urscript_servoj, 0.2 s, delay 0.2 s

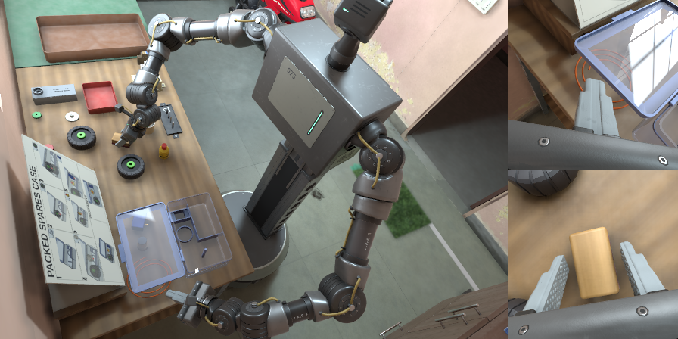R joints 43 53 -83 94 -43 -56 -27, 477 -447 29, 37 -34 -87, -68 -74 0, 58. L joints 38 38 -51 75 -41 5 -143, 611 201 124, 41 -71 -57, -87 -49 0, 0. Torso joints 874. Base. Camera 761 367 1169, -49 -32 -81, -78 57 26
servoj([0.7527, 0.9251, -1.4427, 1.6331, -0.7564, -0.9741, -0.4720]) # right
rq_move(121) # right
servoj([0.6636, 0.6672, -0.8871, 1.3114, -0.7141, 0.0853, -2.4954]) # left
rq_move(255) # left
set_torso([0.874])
set_base([0.000, 0.000, 0.0000])

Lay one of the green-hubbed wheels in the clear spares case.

servoj([0.8377, 0.9677, -1.3689, 1.7911, -1.1058, -0.9874, -0.2120]) # right
servoj([0.6637, 0.6685, -0.8862, 1.3145, -0.7150, 0.0841, -2.4936]) # left
rq_move(254) # left
set_torso([0.873])
set_base([0.000, 0.000, -0.0003])
